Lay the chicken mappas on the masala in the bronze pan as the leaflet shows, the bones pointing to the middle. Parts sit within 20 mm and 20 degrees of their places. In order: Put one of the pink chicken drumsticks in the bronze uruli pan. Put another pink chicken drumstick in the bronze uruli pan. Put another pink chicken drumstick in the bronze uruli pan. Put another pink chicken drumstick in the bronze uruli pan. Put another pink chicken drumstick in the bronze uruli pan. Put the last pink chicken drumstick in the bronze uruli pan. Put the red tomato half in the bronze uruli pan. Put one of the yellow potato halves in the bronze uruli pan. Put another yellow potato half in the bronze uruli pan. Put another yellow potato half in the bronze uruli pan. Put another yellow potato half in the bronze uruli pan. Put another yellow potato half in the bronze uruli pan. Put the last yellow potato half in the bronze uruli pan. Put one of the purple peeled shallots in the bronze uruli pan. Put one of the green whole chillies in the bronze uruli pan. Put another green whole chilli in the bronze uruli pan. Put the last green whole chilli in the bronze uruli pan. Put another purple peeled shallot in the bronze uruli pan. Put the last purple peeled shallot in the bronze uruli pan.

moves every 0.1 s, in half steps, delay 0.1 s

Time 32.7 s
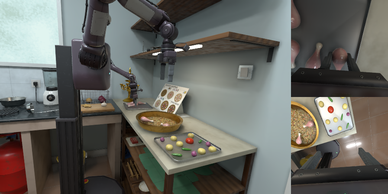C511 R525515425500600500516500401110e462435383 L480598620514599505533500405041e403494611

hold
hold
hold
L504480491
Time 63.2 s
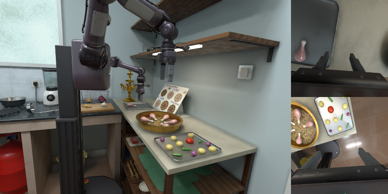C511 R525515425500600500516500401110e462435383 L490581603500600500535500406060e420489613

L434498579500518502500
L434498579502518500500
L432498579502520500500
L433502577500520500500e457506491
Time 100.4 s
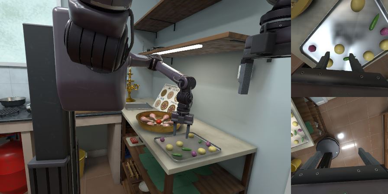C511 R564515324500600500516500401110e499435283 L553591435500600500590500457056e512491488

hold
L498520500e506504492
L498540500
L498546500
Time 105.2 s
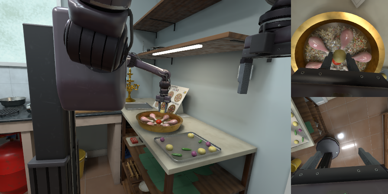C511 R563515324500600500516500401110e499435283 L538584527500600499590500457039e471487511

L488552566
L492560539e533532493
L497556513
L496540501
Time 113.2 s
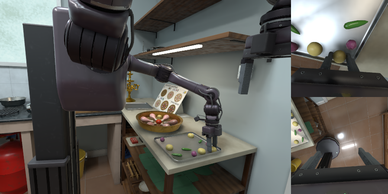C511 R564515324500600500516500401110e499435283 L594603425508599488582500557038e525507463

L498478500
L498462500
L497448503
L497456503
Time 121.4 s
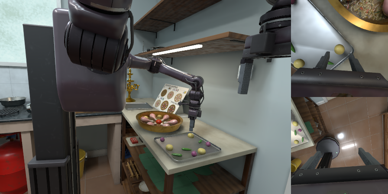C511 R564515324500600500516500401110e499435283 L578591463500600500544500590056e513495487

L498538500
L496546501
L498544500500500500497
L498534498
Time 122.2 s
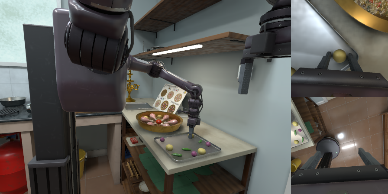C511 R564515324500600500516500401110e499435283 L577604463500600500544500590050e514501485

hold
L498498500500500500497
hold
L498498500500500500497
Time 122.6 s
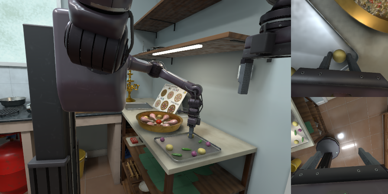C511 R564515324500600500516500401110e499435283 L578604463500600500543500590044e514501484

hold
L498498498500500500497
hold
hold
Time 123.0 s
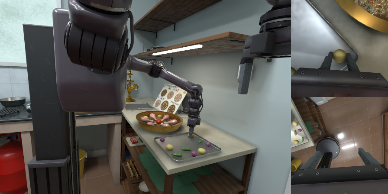C511 R564515324500600500516500401110e499435283 L578603463499600500543500590039e514501484

L498496500500500498497
L498486500
L498470500500500500496
L496456501500500500508
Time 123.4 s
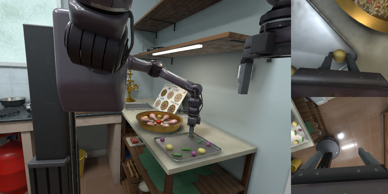C511 R564515324500600500516500401110e499435283 L578602463500600500543500590039e514501485

L496448501
L498464498
hold
hold
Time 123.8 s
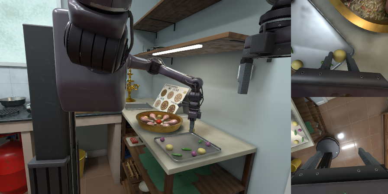C511 R563515324500600500516500401110e499435283 L578593463500600500543500590039e513497487

hold
hold
L496498501
hold
hold
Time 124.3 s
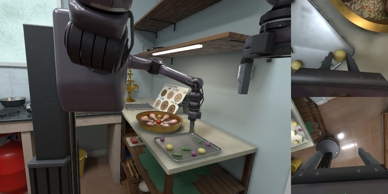C511 R564515324500600500516500401110e499435283 L578594463500600500543500590039e513497487

hold
L497478505e504486499
L494456512e501472506
Re507494505 L489444531500492500500e489460513
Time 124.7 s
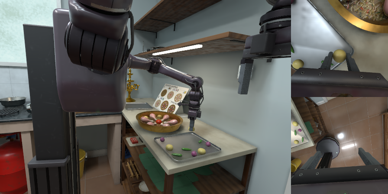C511 R564515324500600500516500401110e499435283 L578591464500600500543500590039e513495488

L481446551500484500500e477462526
L476462577500474500500e468470532
L471482597500468500500e464478531
L468494604500466500500e465492528
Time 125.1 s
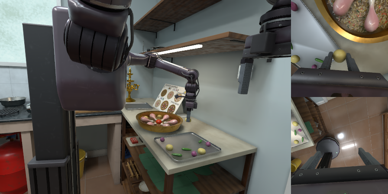C511 R563515324500600500516500401110e499435283 L573581477500600500529500596039e507487493

L468496604500466500500
L468498604500468500500
L468502602500468500500
L469504601502466500500
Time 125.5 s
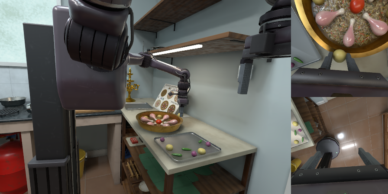C511 R563515324500600500516500401110e499434283 L567581500500600499504501600039e497486501

L471514597502466502500
L474540578500474500500
L482564555500482500500
L489570533
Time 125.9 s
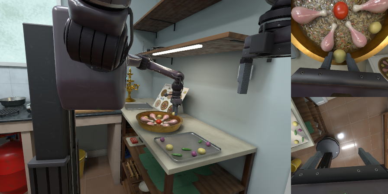C511 R563515324500600500516500401110e499434283 L561588520500600499482501598039e493490503

L496562511502498500500
L498542500
L497522497500500498510
L497508497500500498507
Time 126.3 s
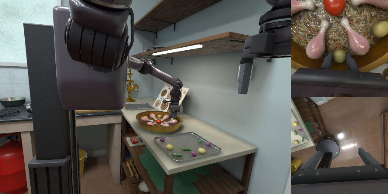C511 R564515324500600500516500401110e499434283 L560600523499600500480500598039e497497501

hold
hold
hold
hold
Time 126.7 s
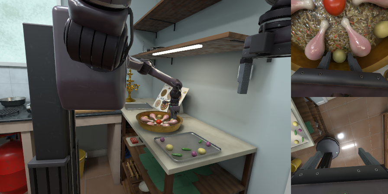C511 R563515324500600500516500401110e499434283 L560601523500600500479500598048e497498501

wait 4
L497496497
hold
hold
hold
L497476497
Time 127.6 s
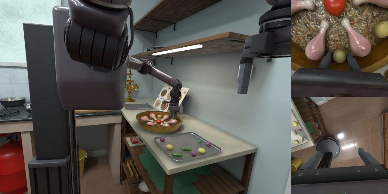C511 R563515324500600500516500401110e499434283 L560600523500600500479500598046e496498501

L499452494
L501430487
L500420473500504500500
Re505502505 L506430445500516500500e497464503
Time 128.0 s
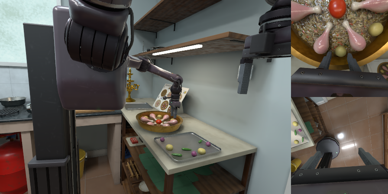C511 R564515324500600500516500401110e499434283 L561589521500600500480500598046e494493503

L511454420500528502504
L514476400500534502500
L515490392500536500500
L514496390500536500500
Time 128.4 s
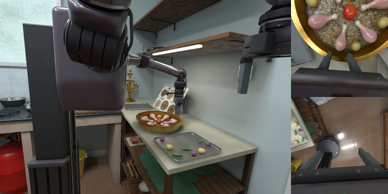C511 R563515324500600500516500401110e499435283 L564581503500600500501500600046e493488503

L514498390500536500500e537496475
L514498388498536500500e541492472
L514498390498534500500e547496465
L516498390500534500500e550498460
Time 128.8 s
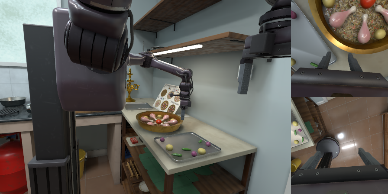C511 R563515324500600500516500401110e499435283 L567581479500600500528500596050e499487499

L514500390500536500500e551500456
L515498392500536500500e549500454
L515498392500534498500e550502448
L515498392500534498500e550496441
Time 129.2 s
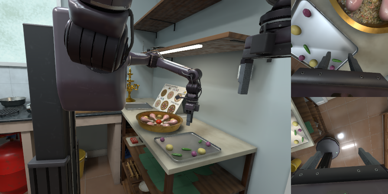C511 R564515324500600500516500401110e499435283 L571581455500600500553500585050e510486490

L514498390498536500500e552484431
L515502392498536500500e550486423
L514510398500536500500e546498420
L512522415500530500500
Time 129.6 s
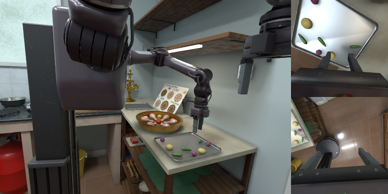C511 R564515324500600500516500401110e499434283 L575581431500600500574500567050e521484476

L506536437500522500500
L502540463500512498500
L500536484
L499520496
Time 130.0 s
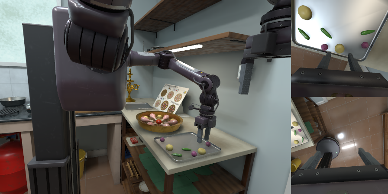C511 R564515324500600500516500401110e499435283 L577589418500600500583500556050e527487464

hold
L498498500
hold
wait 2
L497500505
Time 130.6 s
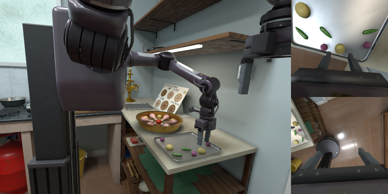C511 R564515324500600500516500401110e499435283 L577591418500600500583500556050e527489463

L497500507
hold
hold
hold
L498520500
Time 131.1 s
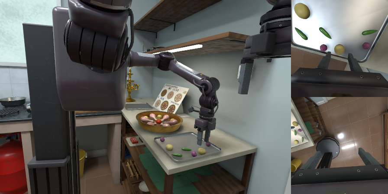C511 R564515324500600500516500401110e499435283 L577591418500600500583500556050e527489463

L498540500
L497546503
L498542502500500500497
L496534501500500500496
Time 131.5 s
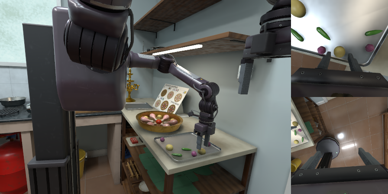C511 R564515324500600500516500401110e499435283 L577598418500600500583500556050e528494462

L496522501
L498508502
hold
hold
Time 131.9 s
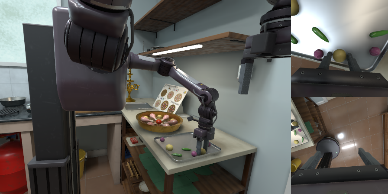C511 R564515324500600500516500401110e499435283 L577603418500600500583500556046e528497460

L496500501500500500497
hold
L497498503500500500497
hold
